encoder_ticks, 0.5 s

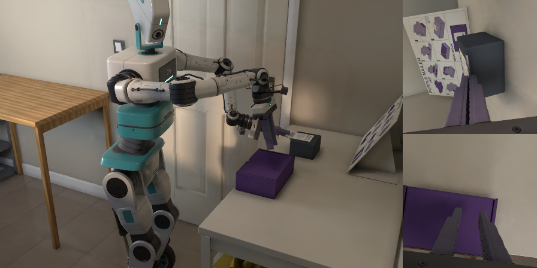R joints 101 26 -96 78 86 -84 63, 603 -154 1028, 26 -5 -96, -20 -98 0, 30. L joints 75 44 -120 103 -25 -67 31, 629 225 920, 98 0 -20, -20 4 -98, 2. Torso joints 394. Base. Camera 757 -1651 1694, -25 89 -39, 96 27 0
3195,2348,953,2931,3028,1096,2765,30,2906,2549,684,3223,1759,1287,2405,2,394,0,0,2048

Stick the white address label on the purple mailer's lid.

3195,2349,954,2932,3028,1096,2766,30,2901,2558,691,3231,1721,1272,2415,0,394,0,0,2048
